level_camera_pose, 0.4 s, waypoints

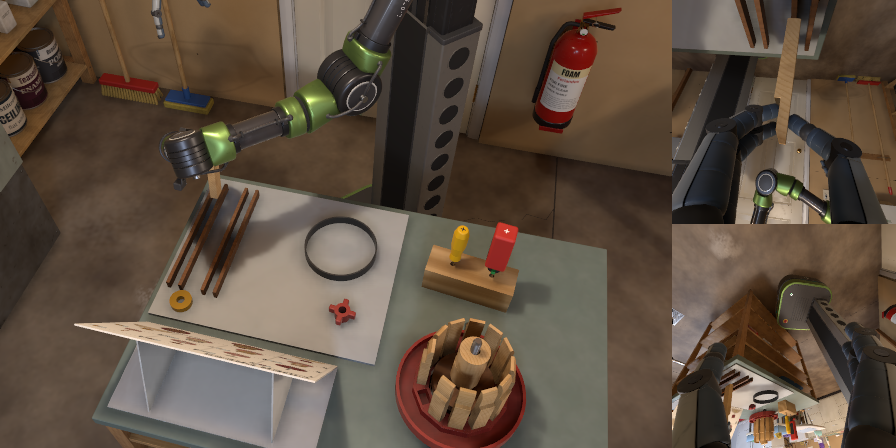R -395 1003 1431, 29 95 -11, 67 -12 73, 126, tips 0 -75 146, 12 74 147, -12 74 147. L -282 1039 990, 25 73 64, -94 4 33, 6, tips 0 12 144, 12 -12 146, -12 -12 146. Base. Camera 1233, 0 80 60, 100 0 0
R401751608529595489567488573126t500500500i500500500m500500500 L430760498525573564406504533006t500500500i500500500m500500500 B500500500

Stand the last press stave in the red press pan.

L445760473526593525416509553000t500490496i500507497m500507497
